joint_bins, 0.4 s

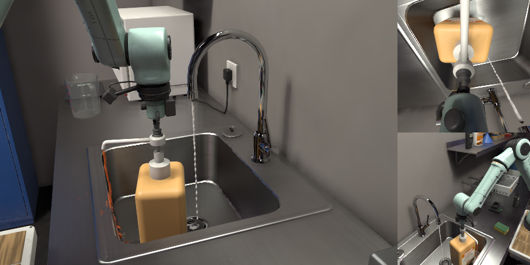R joints -30 32 31 109 -23 44 73, 629 330 151, 0 1 -100, 0 100 1, 40. Camera 494 -406 485, 27 88 -40, 95 -31 -3

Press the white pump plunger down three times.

131 121 132 125 134 137 123 255
